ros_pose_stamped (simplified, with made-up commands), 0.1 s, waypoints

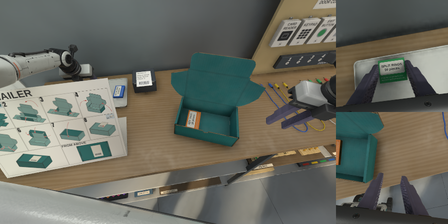R 466 -295 162, 19 12 -98, -9 -99 -14, 40. L 673 532 26, 45 14 -88, 30 -95 0, 59. Base. Head 10 52. Camera 144 13 554, 61 11 -79, 17 -98 0
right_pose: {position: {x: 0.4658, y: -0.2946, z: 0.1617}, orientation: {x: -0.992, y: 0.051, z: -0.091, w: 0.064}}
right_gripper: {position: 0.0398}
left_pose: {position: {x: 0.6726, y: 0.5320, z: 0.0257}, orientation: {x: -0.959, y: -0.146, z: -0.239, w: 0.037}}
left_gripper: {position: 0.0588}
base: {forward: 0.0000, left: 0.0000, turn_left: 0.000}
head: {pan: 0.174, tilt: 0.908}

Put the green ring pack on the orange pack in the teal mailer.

right_pose: {position: {x: 0.4656, y: -0.2947, z: 0.1615}, orientation: {x: -0.992, y: 0.051, z: -0.091, w: 0.064}}
left_pose: {position: {x: 0.6726, y: 0.5320, z: 0.0957}, orientation: {x: -0.960, y: -0.150, z: -0.235, w: 0.036}}
left_gripper: {position: 0.0489}
base: {forward: 0.0001, left: 0.0001, turn_left: 0.000}
head: {pan: 0.172, tilt: 0.906}
